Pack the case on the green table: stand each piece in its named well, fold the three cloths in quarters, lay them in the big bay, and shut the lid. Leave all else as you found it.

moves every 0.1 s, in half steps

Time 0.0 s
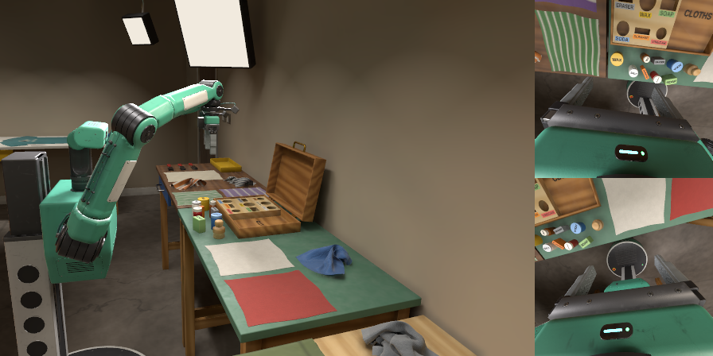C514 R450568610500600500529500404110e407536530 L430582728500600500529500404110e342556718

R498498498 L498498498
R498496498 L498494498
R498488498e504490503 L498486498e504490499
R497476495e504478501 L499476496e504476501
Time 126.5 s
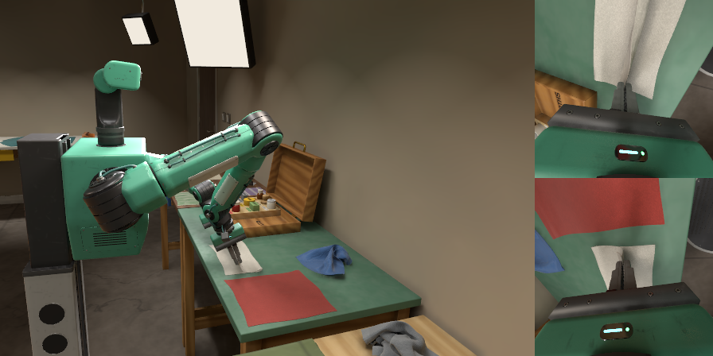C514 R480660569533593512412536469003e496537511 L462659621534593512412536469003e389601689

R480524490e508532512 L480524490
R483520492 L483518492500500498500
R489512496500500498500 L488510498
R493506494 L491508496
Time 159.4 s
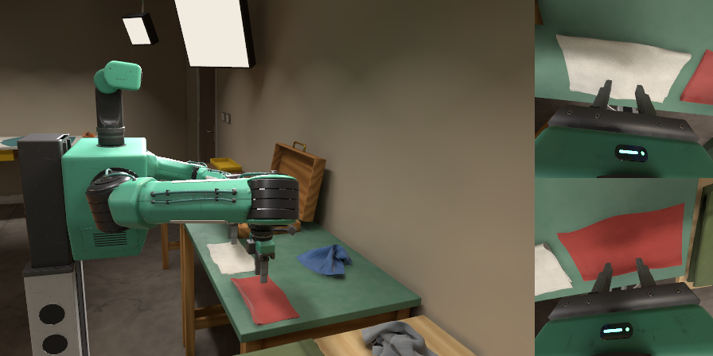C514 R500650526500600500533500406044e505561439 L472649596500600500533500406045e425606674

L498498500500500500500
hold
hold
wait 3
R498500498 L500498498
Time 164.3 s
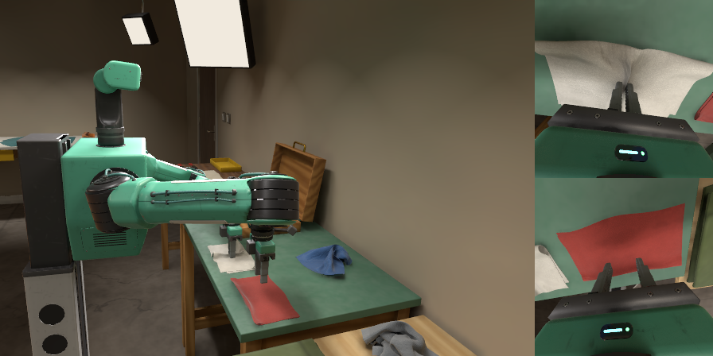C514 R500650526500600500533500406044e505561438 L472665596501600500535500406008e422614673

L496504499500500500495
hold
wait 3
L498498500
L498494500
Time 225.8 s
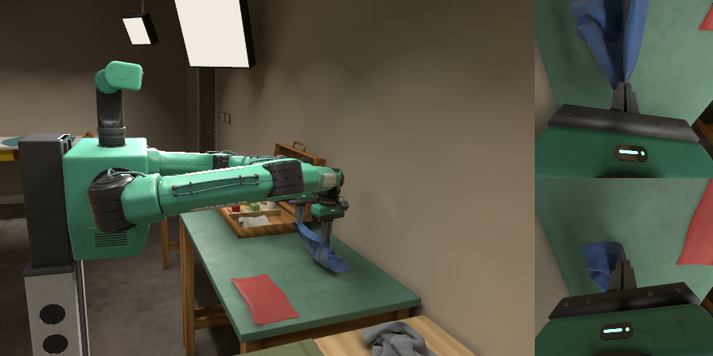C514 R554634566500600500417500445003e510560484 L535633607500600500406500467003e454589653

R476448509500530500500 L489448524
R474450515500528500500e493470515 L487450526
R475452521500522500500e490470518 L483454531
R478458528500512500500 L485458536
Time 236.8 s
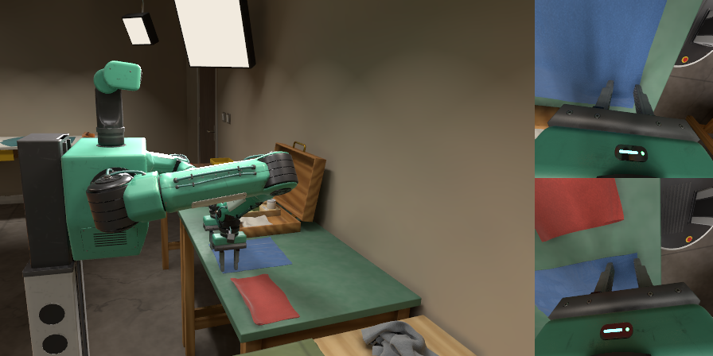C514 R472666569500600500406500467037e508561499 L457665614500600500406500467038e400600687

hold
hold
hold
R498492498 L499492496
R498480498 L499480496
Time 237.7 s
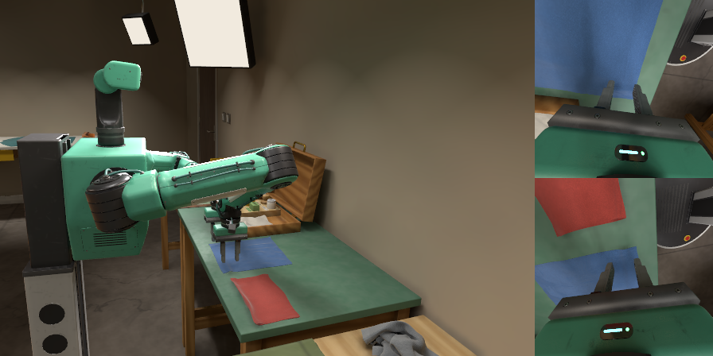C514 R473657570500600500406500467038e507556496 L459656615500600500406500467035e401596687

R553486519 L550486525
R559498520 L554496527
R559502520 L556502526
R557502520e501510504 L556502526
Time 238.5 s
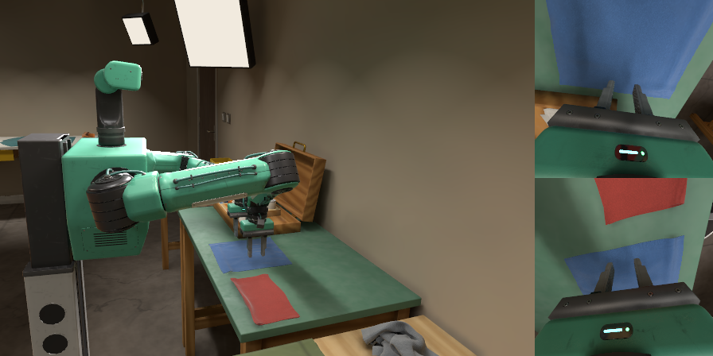C514 R496656579500600499406500467038e508559496 L480655626499600500406499467035e408596685

R506498499
R500498498
L498498498
hold
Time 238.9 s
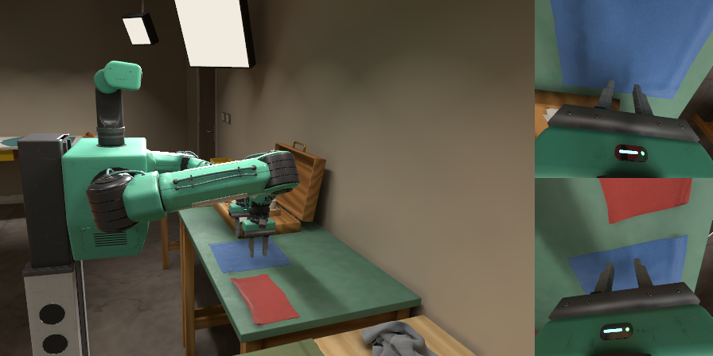C514 R497656579500600500406500467038e508560495 L481655626500600500406500467035e409596685

hold
hold
L499498496
hold
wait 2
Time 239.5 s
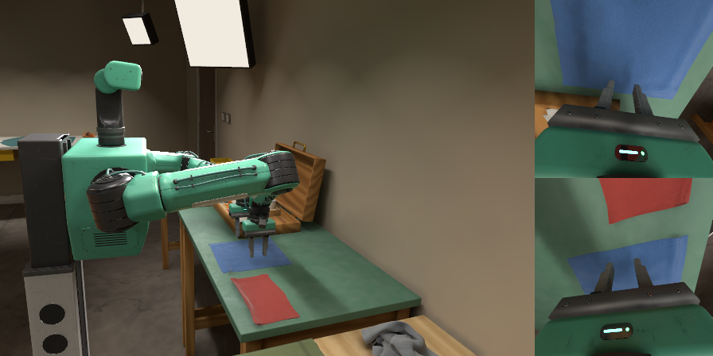C514 R497656579500600500406500467038e508560496 L481655626500600500406500467035e409596685

R495512505 L498510498
R487534516 L496532497
R484548517 L494546499
R490544510 L496544499
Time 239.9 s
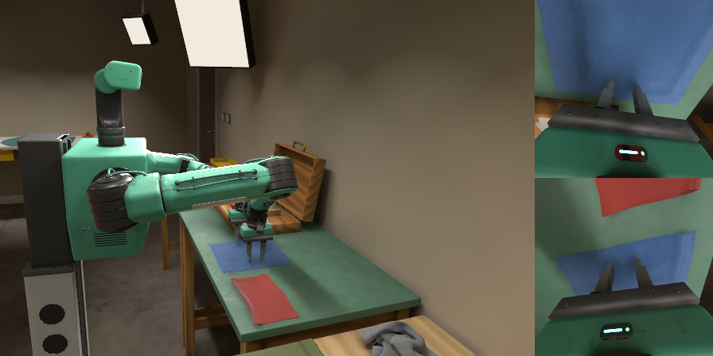C514 R494664582500600499406500467038e508564500 L480662626500600500406499467035e409599684

R496530501 L498532498
R498516498 L499516496
R499510496502500500497 L497508495
R498508498
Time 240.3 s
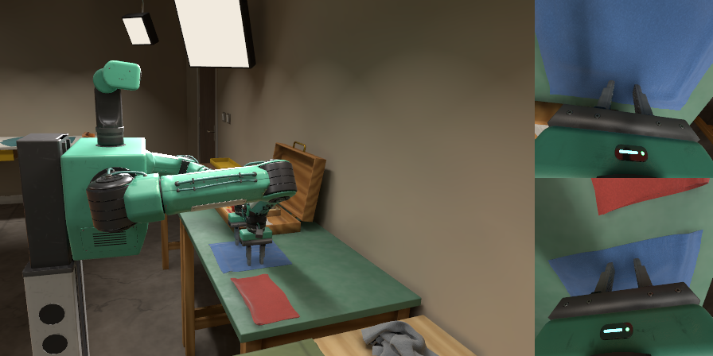C514 R494666582500600500406500467035e508567501 L480665626500600500406500467035e408600684

R498506498500500500490 L498506498500500502493
L498504498
R501504496
L496504497500500500500
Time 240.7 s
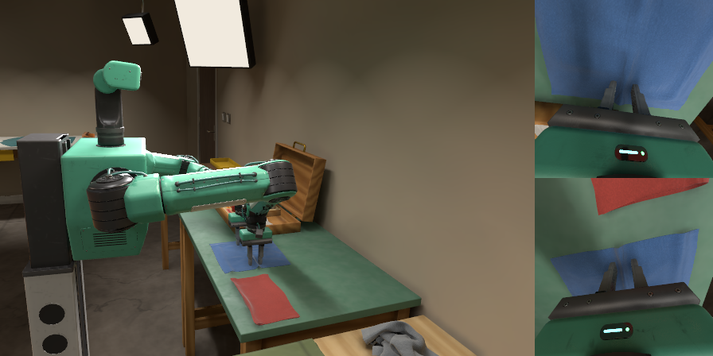C514 R494666582500600500406500467027e508567501 L480665626500600500406500467028e409600684

R501504496500500500495 L496504497500500500493
L496502497
R498502498
hold
R499504496500500500493 L498504498500500500494
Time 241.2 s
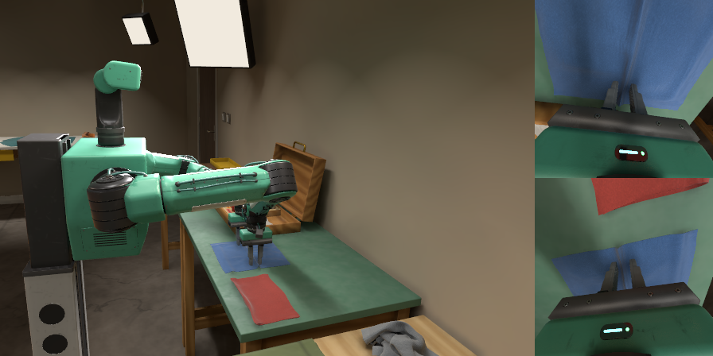C514 R494666582500600500406500467016e508567501 L480665626500600500406500467016e408600684

hold
L498502498
hold
R501504496500500500494 L498504498500500502494
hold
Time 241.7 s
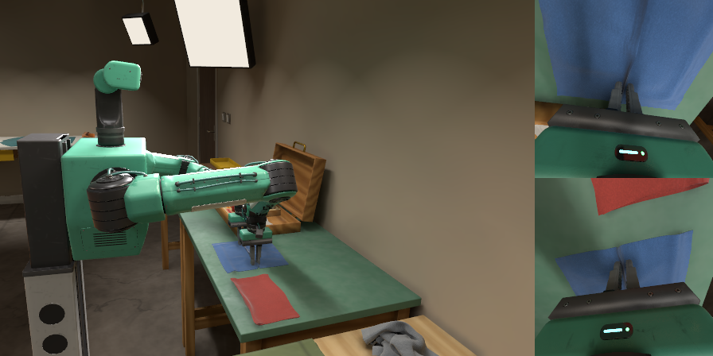C514 R494666582500600500406500467009e508567500 L480665626500600500406500467010e408600684

hold
L498502500
R498504498498500500495 L498502500500500500495
L498504498500500500495
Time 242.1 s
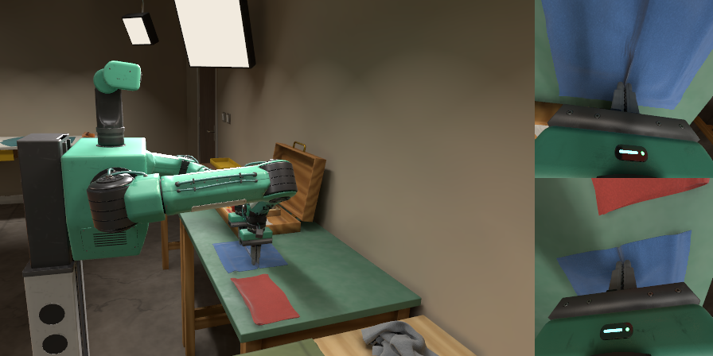C514 R494666582500600500406500467003e508567501 L480665626500600500406500467003e408600684

hold
hold
L498502498
hold
L498504498
R498502498
hold
R498504498 L498502498
hold
hold
L498504498
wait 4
L498502498
hold
L498504498
hold
hold
L498502498
hold
L498504498
hold
hold
hold
L498502498
hold
L498504498
hold
hold
hold
L498502498
hold
L498504498
hold
hold
hold
L498502498
hold
L498504498
hold
hold
hold
L498502498
hold
L498504498
hold
hold
hold
R498498498 L498498498
R498490498 L498490498
R500474498 L500476498
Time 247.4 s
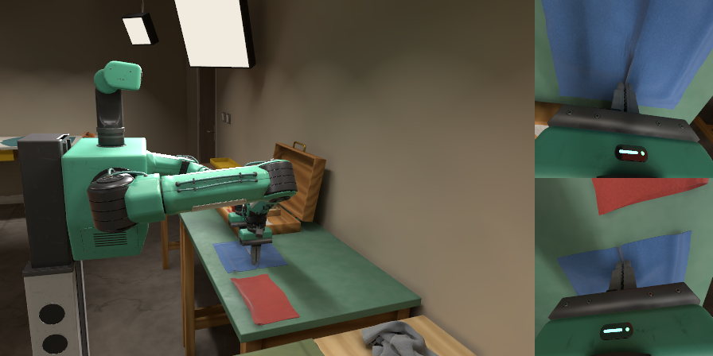C514 R494666582500600500406500467003e508566501 L480665626500600500406500467003e408600684

R502460498 L500460498
R502450498 L502450498
R504446499 L506446499
R510446502 L510446502
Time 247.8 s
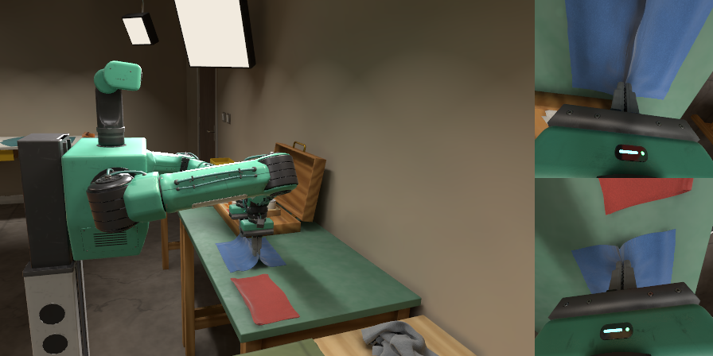C514 R495656583500600500406500467003e508561499 L481655626500600500406500467002e409597685

R514448503 L514446503
R518448504 L518448504
R518448504 L520448504
R520450504 L522448504
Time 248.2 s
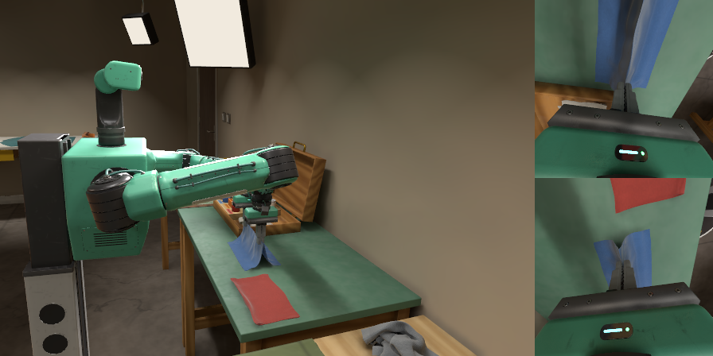C514 R499645584500600500406500467003e507556497 L485644628500600500406500467002e411593684

R520452504 L521450506
R519454506 L517454506
R516460503 L516460503e515480497
R510472502 L510472500
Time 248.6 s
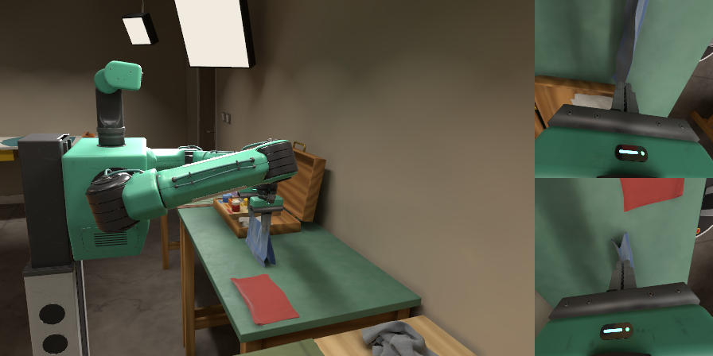C514 R503636585500600500406500467003e507552496 L489635629500600500406500467002e415589684

R506484499 L506482499
R502492498
L500496500
hold
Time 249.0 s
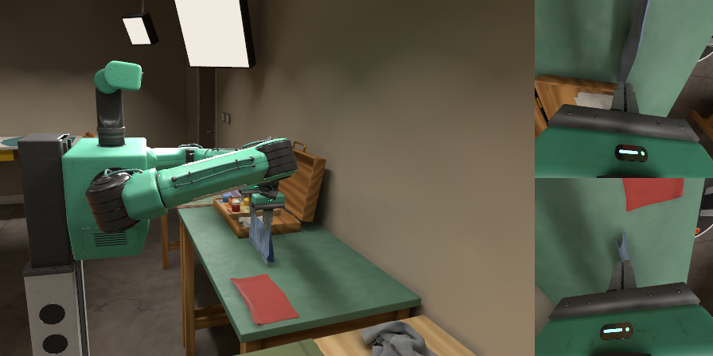C514 R504633586500600499406500467003e506551496 L490632630500600500406500467002e415588684

R498498498
hold
hold
hold
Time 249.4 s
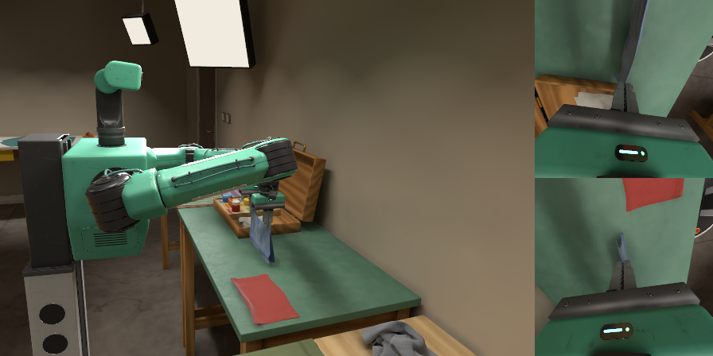C514 R504633586500600500406500467003e506551496 L490632630500600500406500467002e415588684

hold
hold
hold
hold
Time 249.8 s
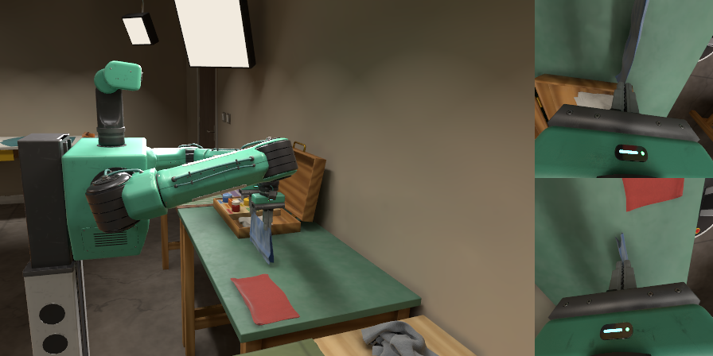C514 R504633586500600499406500467003e506551496 L490632630500600500406500467002e415588684

hold
hold
hold
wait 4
R493502496e498494502 L493500494
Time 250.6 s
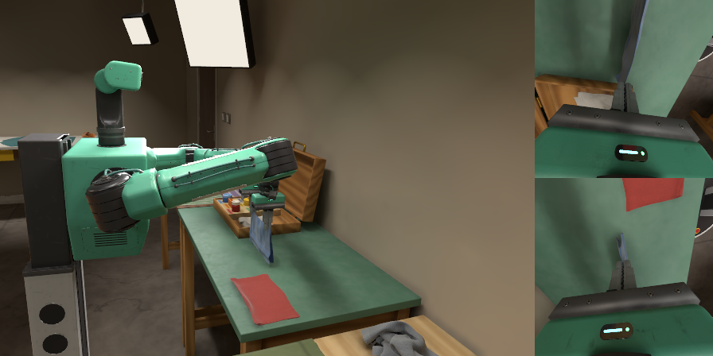C514 R504633586500600499406500467003e506551496 L490632630500600500406500467002e415588684

R487506493502500498500e498494500 L487504493500500498500
R477510491503500496500e500500498 L478510489503500496500
R470516488501500494500 L470516488503500495500
R466520487501500494500 L466520487501500494500
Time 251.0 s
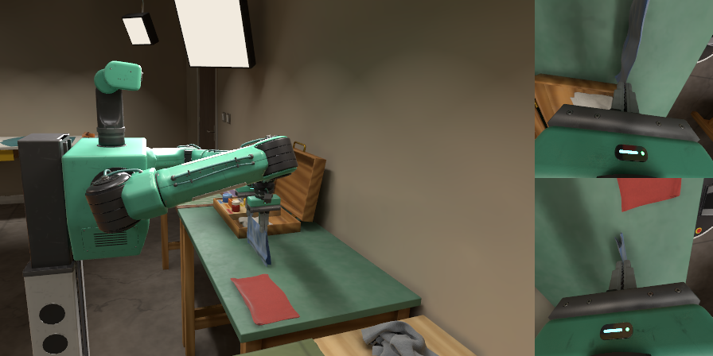C514 R501635585502600501406502467003e506550495 L487634628502600501406502467002e412589685

R464522487503500495500 L464522487501500494500
R466524487504500493500 L466524487504500493500
R468526485504500491500 L468526485504500491500
R468526487504500491500 L468526485504500491500
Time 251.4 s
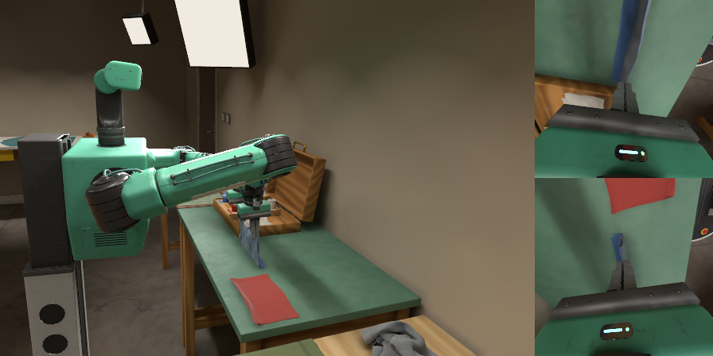C514 R493642582508600503406509467003e506549496 L479641626508600503406509467002e406591686

R470526488504500489500 L468526487504500491500
R469528490504500489500 L467528489504500489500
R467528489504500489500 L470526488502500488500
R468528487502500490500 L470526488502500490500
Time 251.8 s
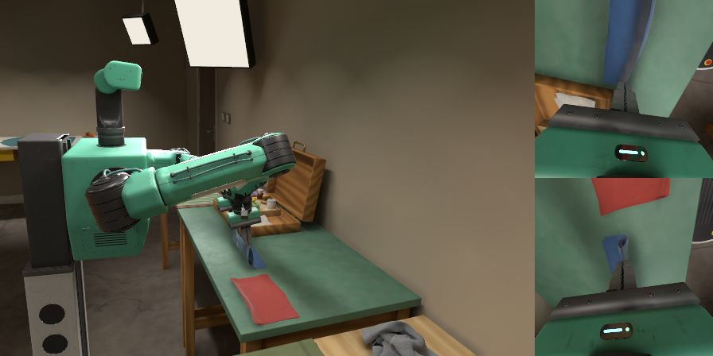C514 R487648580516599506407517467003e505549499 L473647623516599506407517467002e400594688

R470526488502500490500 L470528488504500491500
R470526488504500489500 L470528488504500489500
R470526488504500489500e493502525 L468526487504500489500
R468528487504500489500e492504529 L468526487504500491500
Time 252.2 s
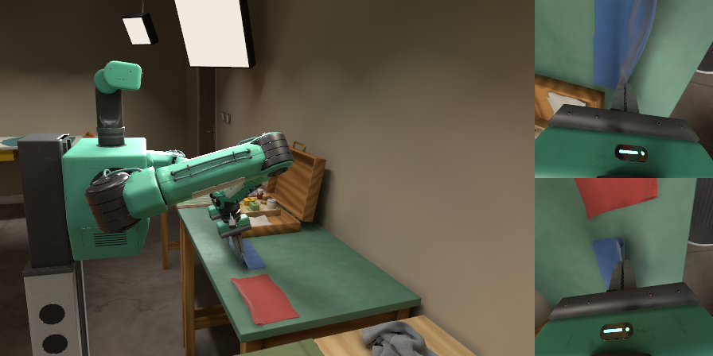C514 R480654577524597508409525468003e504549503 L466653621524597508409525468002e395596689

R470526488504500489500e492510529 L470526488504500491500
R468528487504500491500e494514527 L468526487504500489500
R468526487504500491500 L468526487504500489500
R470522488502500490500 L470522488504500491500
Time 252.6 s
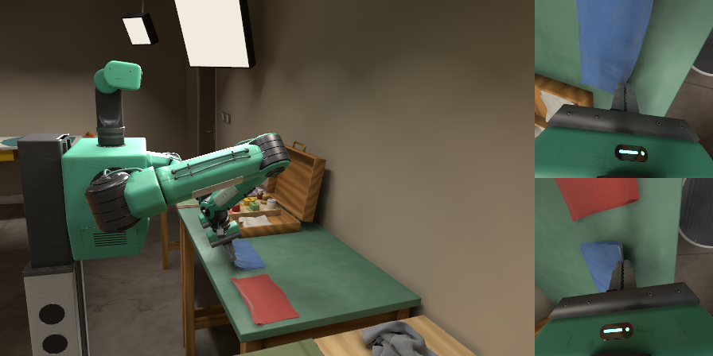C514 R474660575531594511411533469003e502552510 L460659619531594511411533468002e391599689

R473518490502500492500 L474518489503500495500
R481512492 L481512492501500496500
R489506494503500496500 L489506494501500496500
R495502495 L495502495
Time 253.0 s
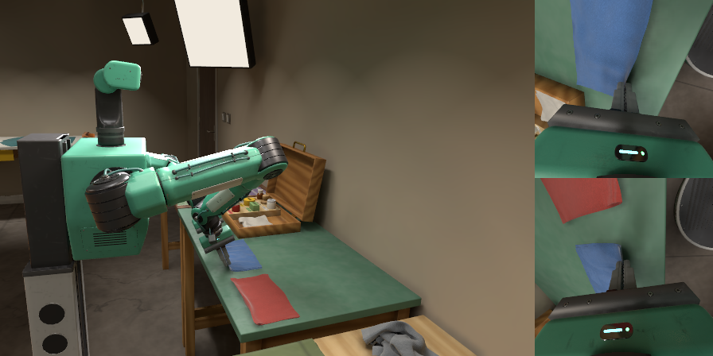C514 R470663574535593513412537469003e501554513 L456662617535593512412537469002e388601689

hold
hold
hold
R496498497500500500510 L495498497500500500510
R493496496500500500520 L493496496500500500520
